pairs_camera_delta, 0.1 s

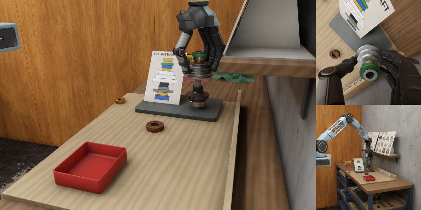R 125 -126 864, 4 92 39, 88 -22 43, 66, tips 0 -43 175, 30 40 178, 0 47 179, -30 41 178. Camera 373, -2 -93 -37

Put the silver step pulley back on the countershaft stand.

position x=+0 y=+13 z=+4 rotation rx=-0.1 ry=+0.0 rz=+0.0 grip=-14 thumb thumb_x=+0 thumb_y=+24 thumb_z=-6 index index_x=+0 index_y=-10 index_z=-2 middle middle_x=+0 middle_y=-17 middle_z=-3 ring ring_x=+0 ring_y=-12 ring_z=-3
